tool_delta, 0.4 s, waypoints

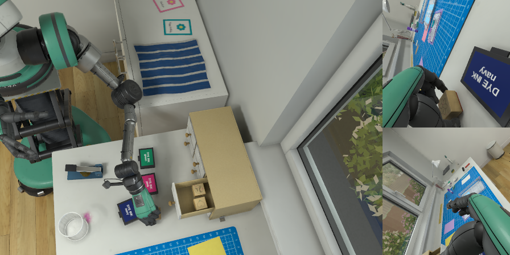R -352 802 398, 99 6 -9, -10 8 -99, 96, tips 15 -12 123, 21 106 124, 4 106 125, -13 107 122, -28 104 102. L -38 1203 280, 49 87 -2, -11 8 99, 31, tips 15 -15 124, 15 -78 125, 6 -43 74, -10 -40 66, -22 -39 59. Camera 1224, 8 88 48, 100 -9 0

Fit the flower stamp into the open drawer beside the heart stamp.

R500500500 L496501501504526497493t500495500i500505500m500500500r500500500l500500500
